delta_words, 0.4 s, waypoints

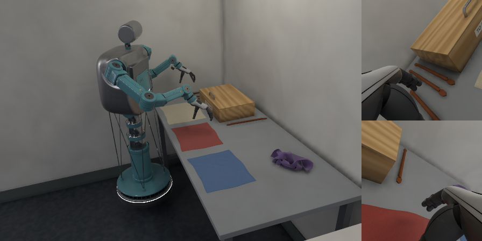R 71 864 1761, 0 100 0, 96 0 -28, 96, tips 15 -12 123, 21 106 124, 4 106 125. L -15 822 2401, 0 100 0, -100 0 4, 96, tips 15 12 123, 21 -106 124, 4 -106 125. Base. Camera 963, -4 44 90, 100 8 0

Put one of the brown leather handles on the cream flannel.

R right 0 L right 5 down 8 away 5 ccw 10 close 17t500486501i500515501m500513500 B500500500
